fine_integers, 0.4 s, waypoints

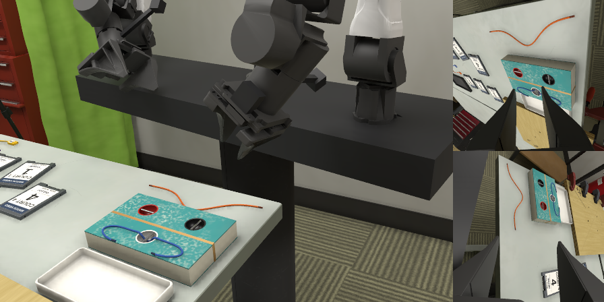R 221 -100 172, 41 70 -59, 83 -2 56, 75. L 295 197 135, 31 -55 -78, 0 82 -57, 33. Camera 752 601 412, -66 -61 -42, -65 75 -7
22056,-9951,17224,-16697,-21059,-13585,7500,29541,19732,13538,-1394,27102,-8548,3301

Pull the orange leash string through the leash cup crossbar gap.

22053,-9951,17224,-16696,-21059,-13586,7500,28028,18425,10538,4896,27522,-4795,2503
